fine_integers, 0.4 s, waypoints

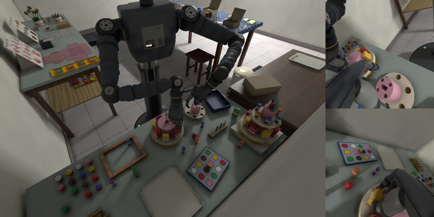R 498 -5 95, 3 7 -100, 90 -45 0, 16, tips 15 25 124, 15 67 125, 7 45 63, -11 42 56, -22 42 51. L 389 153 95, 0 0 -100, 14 99 0, 96, tips 15 12 123, 24 -106 124, 6 -106 125, -10 -40 66, -22 -39 60. Base. Camera 936 -235 740, -66 21 -73, 35 94 -5
49777,-528,9523,-26330,-16309,-1033,1568,1533,2511,12397,1509,6659,12493,663,4499,6285,-1051,4223,5608,-2193,4159,5078,38878,15324,9511,2213,31325,24,9600,1488,1229,12291,2398,-10567,12411,632,-10605,12520,-975,-4048,6590,-2168,-3868,5983,0,0,0

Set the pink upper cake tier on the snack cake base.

49693,-486,9621,-26330,-16309,-1036,73,1633,3753,12120,1722,5532,12160,664,4508,6288,-985,4156,5696,-2114,4081,5121,38878,15335,9583,2212,31325,23,7232,1488,-471,12391,2398,-8967,12510,632,-9405,12520,-978,-4053,6569,-2149,-3861,5979,1,0,-6
